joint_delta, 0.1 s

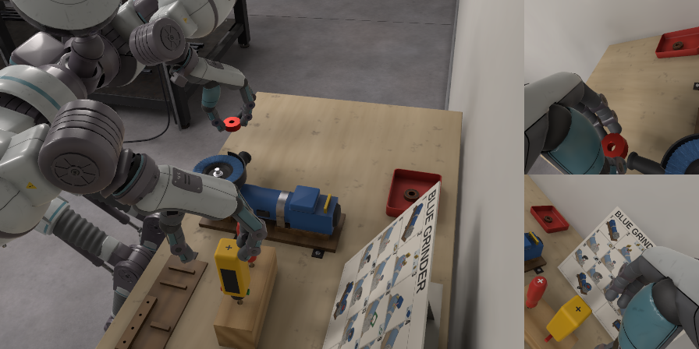R joints 18 103 40 98 108 -72 -3, 675 -524 278, 0 0 -100, 94 34 0, 63, tips 21 16 153, 34 99 155, 10 100 155. L joints 157 14 -93 119 96 -111 141, 551 -81 190, 0 2 -100, -75 -66 -1, 31, tips 22 -32 153, 34 -83 154, 9 -85 154. Torso joints 274. Base. Camera 908 -952 817, -25 72 -65, 96 25 -9

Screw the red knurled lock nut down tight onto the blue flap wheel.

R501498501501500500500500t500500500i500500500m500500500 L535404465395591492612486t502478494i498511497m500511496 B500500500
